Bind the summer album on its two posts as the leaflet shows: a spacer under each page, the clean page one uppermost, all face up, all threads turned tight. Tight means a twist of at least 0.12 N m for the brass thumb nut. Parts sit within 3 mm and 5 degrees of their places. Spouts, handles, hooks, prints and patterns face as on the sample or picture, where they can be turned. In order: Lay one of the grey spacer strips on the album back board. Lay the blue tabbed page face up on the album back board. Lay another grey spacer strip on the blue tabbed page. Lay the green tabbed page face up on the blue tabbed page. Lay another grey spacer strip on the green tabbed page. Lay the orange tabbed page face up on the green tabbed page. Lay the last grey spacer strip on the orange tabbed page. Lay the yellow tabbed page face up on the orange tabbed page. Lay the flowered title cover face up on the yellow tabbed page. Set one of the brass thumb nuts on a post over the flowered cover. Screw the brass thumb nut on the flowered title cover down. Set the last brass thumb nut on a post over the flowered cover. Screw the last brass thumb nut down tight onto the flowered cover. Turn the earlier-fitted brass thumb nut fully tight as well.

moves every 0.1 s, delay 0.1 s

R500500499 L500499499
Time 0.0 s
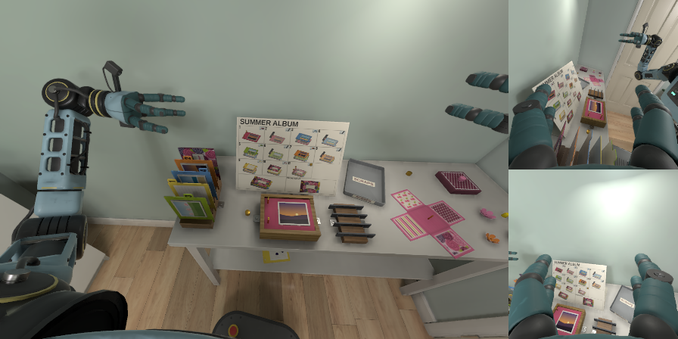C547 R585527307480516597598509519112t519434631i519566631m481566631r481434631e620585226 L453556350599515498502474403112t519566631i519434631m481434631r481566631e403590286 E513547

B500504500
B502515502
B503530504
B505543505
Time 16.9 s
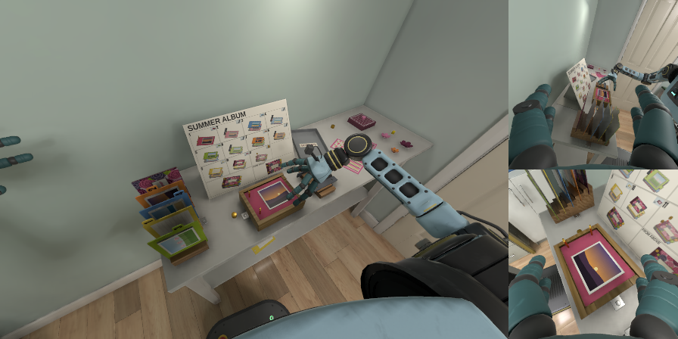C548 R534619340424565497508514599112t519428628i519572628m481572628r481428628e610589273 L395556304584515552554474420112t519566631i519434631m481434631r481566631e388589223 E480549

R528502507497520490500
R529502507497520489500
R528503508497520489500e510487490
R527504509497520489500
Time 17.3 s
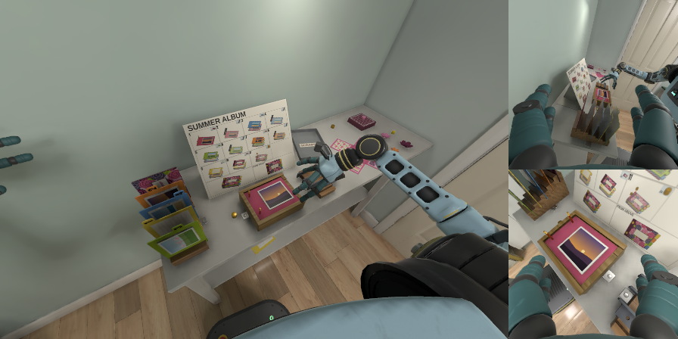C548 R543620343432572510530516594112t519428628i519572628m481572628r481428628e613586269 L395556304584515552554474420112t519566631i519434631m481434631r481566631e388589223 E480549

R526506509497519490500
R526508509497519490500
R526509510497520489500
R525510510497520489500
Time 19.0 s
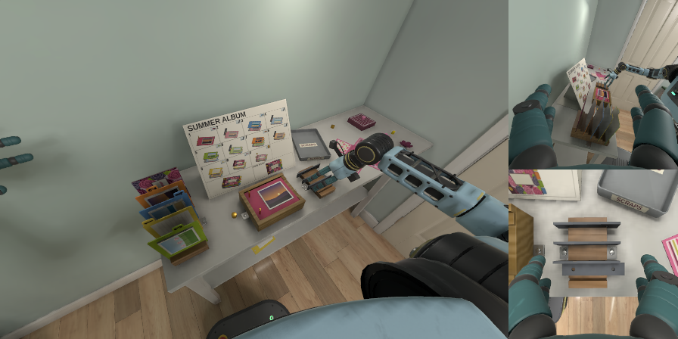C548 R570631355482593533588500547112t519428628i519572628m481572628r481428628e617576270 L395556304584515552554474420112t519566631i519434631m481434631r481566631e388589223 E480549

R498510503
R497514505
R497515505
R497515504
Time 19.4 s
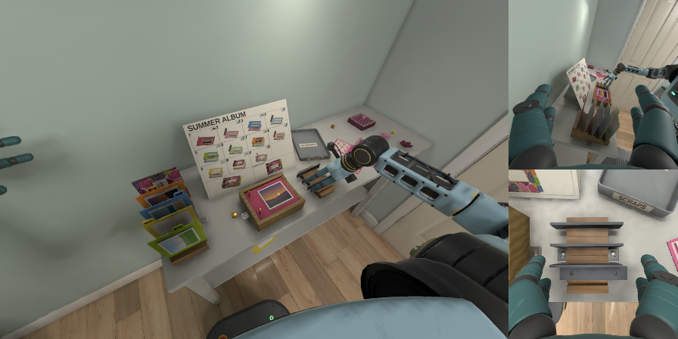C548 R570635357482593533588500547112t519428628i519572628m481572628r481428628e617576272 L395556304584515553554474420112t519566631i519434631m481434631r481566631e388589223 E480549

R498514504
R499509502e498501505
Re500499503
hold
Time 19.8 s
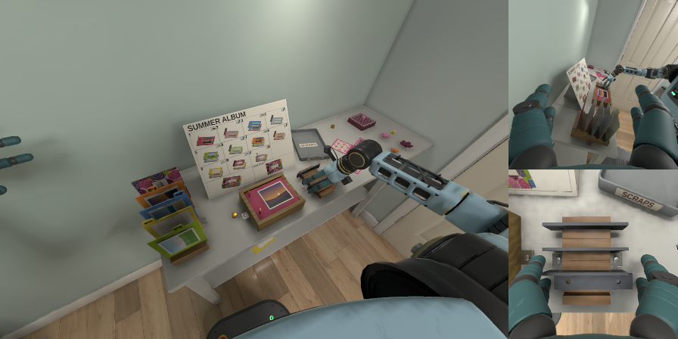C548 R569639358482593533588500547112t519428628i519572628m481572628r481428628e616577274 L395556304584515553554474420112t519566631i519434631m481434631r481566631e388589223 E480549

R500500499t500507503i500494503m500494503r500506503
Ri500490503r500510503
Ri500495503r500504503
Rt500503501i500497501m500495501r500503501
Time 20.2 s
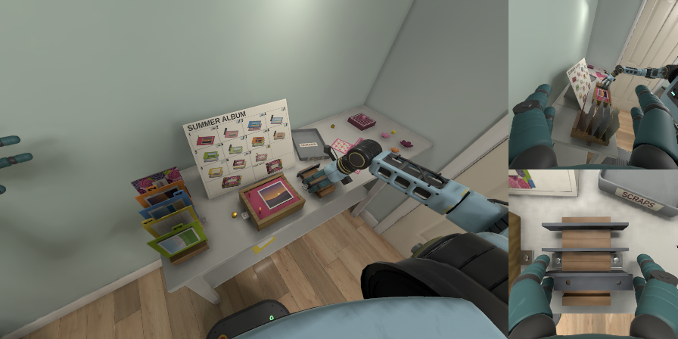C548 R569639358482593533588500547112t519433630i519566630m481568630r481434630e616577274 L395556304584515552554474420112t519566631i519434631m481434631r481566631e388589223 E480549

Rt500503501i500495502m500498501r500505502
Rt500506502i500489503m500493503r500512503
Rt500506502i500489503m500492503r500513503
Ri500492502
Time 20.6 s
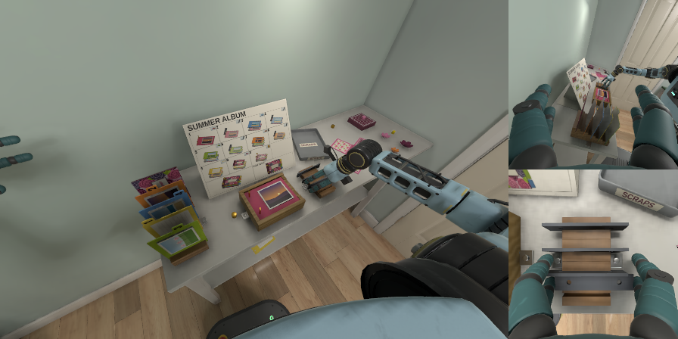C548 R569639358482593533588500547105t519438632i519559633m481567630r481436631e616577274 L395556304584515552554474420112t519566631i519434631m481434631r481566631e388589223 E480549

Rr500510503
Rt500501500
hold
Ri500499500
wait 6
R501496498
R501491497
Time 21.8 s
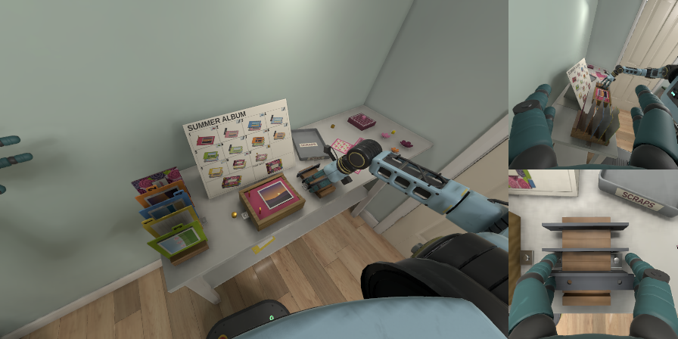C548 R569639358482593533588500547095t519442633i519553634m481567630r481437631e616577274 L395556304584515552554474420112t519566631i519434631m481434631r481566631e388589224 E480549

R502487496
R502486496
R502486496
R501486497
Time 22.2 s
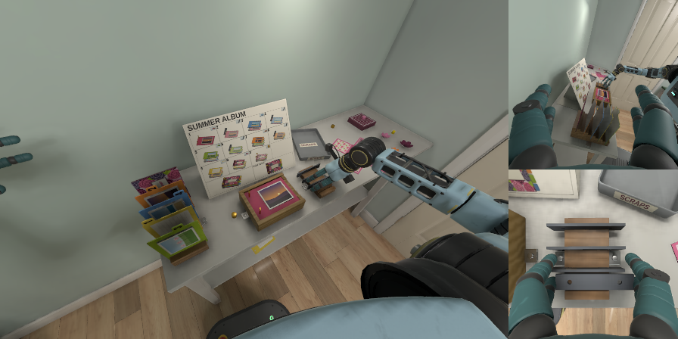C548 R569635357482593533588500547095t519442633i519553634m481567630r481437631e617575273 L395556304584515552554474420112t519566631i519434631m481434631r481566631e388589223 E480549

R501490498
hold
hold
hold
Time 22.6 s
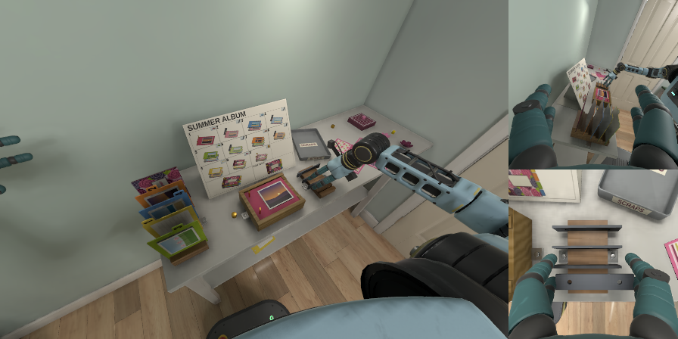C548 R570632357482593533588500547095t519442633i519553634m481567630r481437631e617575272 L395556304584515552554474420112t519566631i519434631m481434631r481566631e388589223 E480549

R493494496500495500500
R486489493500489500500
R478482489500483500500
R474479487500480500500e502488507
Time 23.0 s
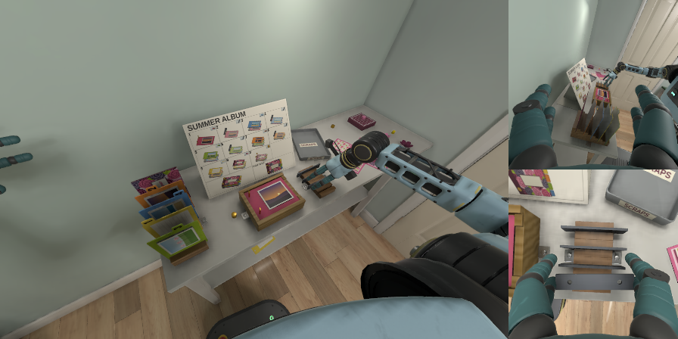C548 R566629355479593531583500556095t519442633i519553634m481567630r481437631e618574273 L395556304584515552554474420112t519566631i519434631m481434631r481566631e388589223 E480549

R471478486500478501500e501485510
R470479485500477501500
R469482485500476501500
R468485485500476500500
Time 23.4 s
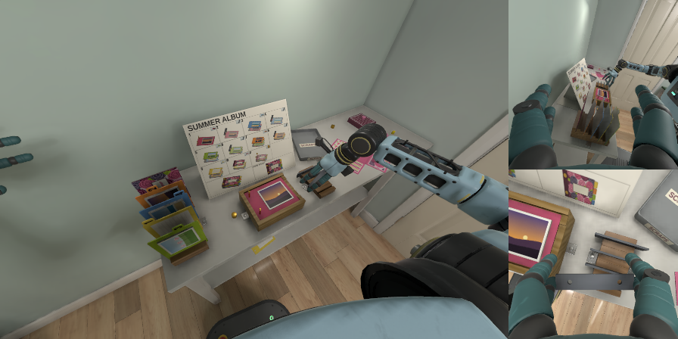C548 R555622350471593524565500576095t519442633i519553634m481567630r481437631e618569277 L395556304584515552554474420112t519566631i519434631m481434631r481566631e388589223 E480549

R467488486500477500500
R467491485499477500500
R466494485499477501500
R464496485500476501500
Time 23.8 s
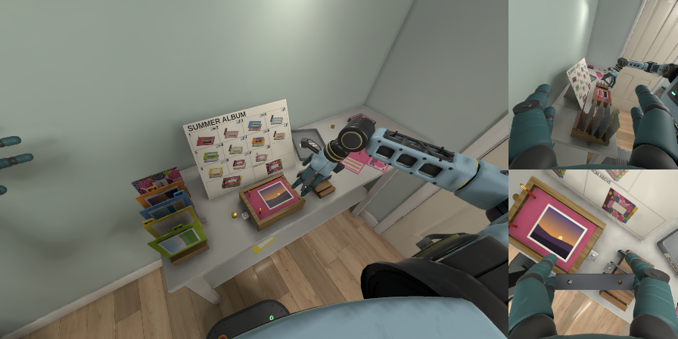C548 R545619346467593516544500590095t519442633i519553634m481567630r481437631e617565282 L395556304584515553554474420112t519566631i519434631m481434631r481566631e388589223 E480549

R463497485500476501500
R463497485500477501500
R463497485500477501500
R464498486500477500500
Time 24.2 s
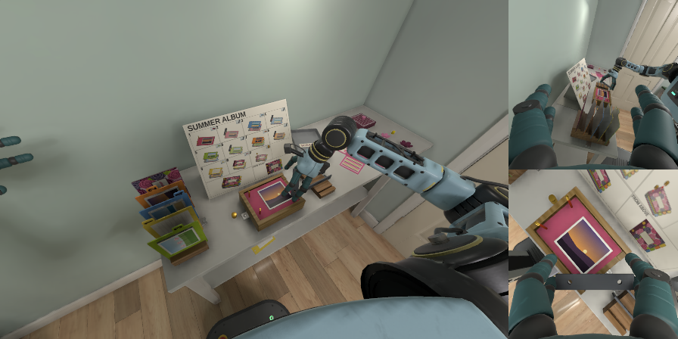C548 R530618340463593505514500599095t519442633i519553634m481567630r481437631e608578288 L395556304584515553555474420112t519566631i519434631m481434631r481566631e388589223 E480549

R465498485500477500500
R465499485500477500500
R466500484500477501500
R466502484500477501500
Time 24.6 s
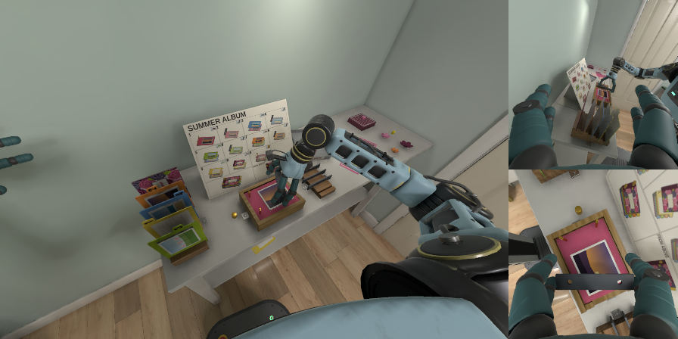C548 R518618335463593495486500599095t519442633i519553634m481567630r481437631e599585295 L395556304584515553555474420112t519566631i519434631m481434631r481566631e388589223 E480549

R466503484500477501500
R468504484500478500500
R472504486500481500500
R479503489500485500500
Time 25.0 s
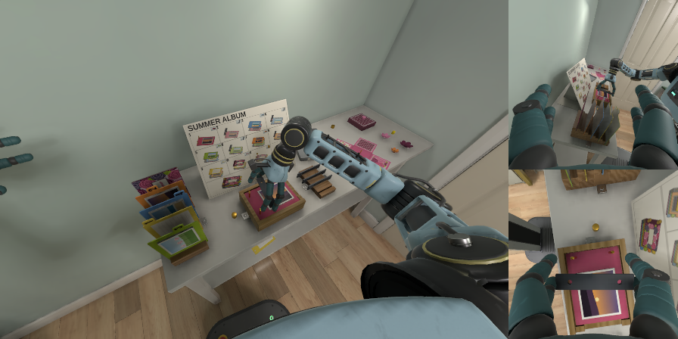C548 R506619330466593485460500592095t519442633i519553634m481567630r481437631e588589300 L395556304584515553554474420112t519566631i519434631m481434631r481566631e388589223 E480549

R487502493500491501500
hold
hold
R501499499500500500500
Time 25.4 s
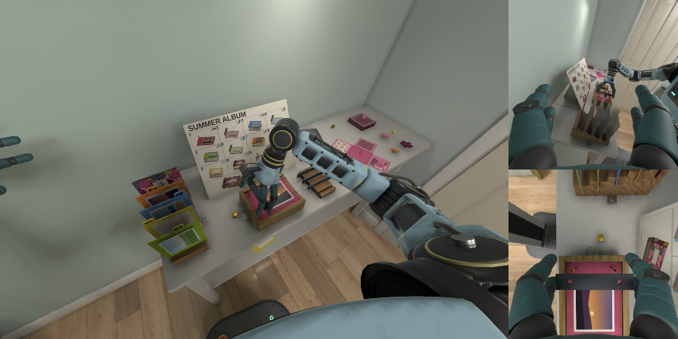C548 R503620328467593482453500588095t519442633i519553634m481567630r481437631e585590302 L395556304584515552554474420112t519566631i519434631m481434631r481566631e388589223 E480549

hold
hold
R496503496
R493506494500499501500
R492508493
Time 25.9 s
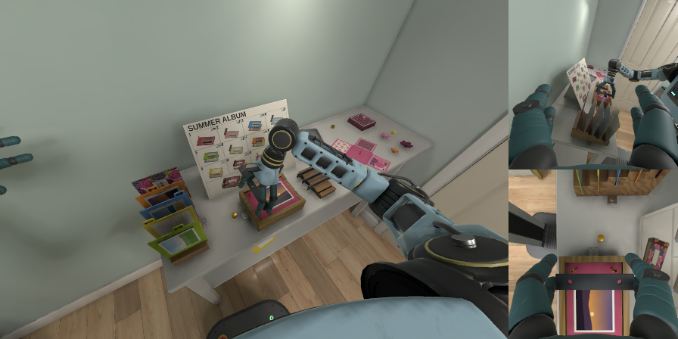C548 R502621328467593482453500588095t519442633i519553634m481567630r481437631e584591302 L395556304584515552554474420112t519566631i519434631m481434631r481566631e388589223 E480549

R495509495
R498509497
R500508499
R501508499
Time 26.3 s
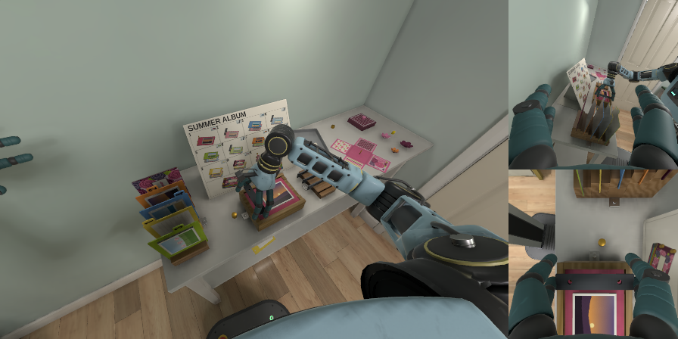C548 R500624327466592482452500588095t519442633i519553634m481567630r481437631e584592301 L395556304584515552554474420112t519566631i519434631m481434631r481566631e388589223 E480549

R501510499
R501512499
R501512500
Rt500497499i500505499m500494502r500505502
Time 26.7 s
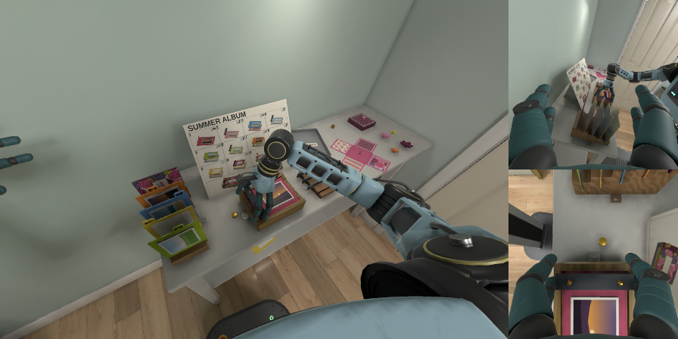C548 R500627326466592481452500588095t519442633i519553634m481567630r481437631e584593300 L395556304584515552554474420112t519566631i519434631m481434631r481566631e388589223 E480549

Rt500491497i500513497m500499500r500498499
Rt500488496i500517495m500503498r500493497
Ri500514495m500504498r500493497
Rt500495498r500494498
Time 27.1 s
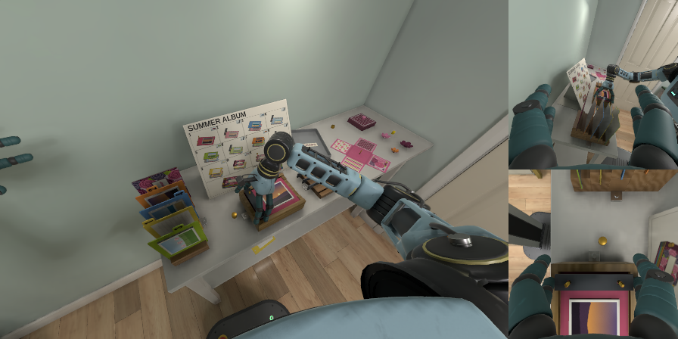C548 R500628327466592482452500588112t519431629i519568630m481569629r481431629e584593300 L395556304584515552554474420112t519566631i519434631m481434631r481566631e388589223 E480549

R500500500r500497499
Rr500499500
hold
hold
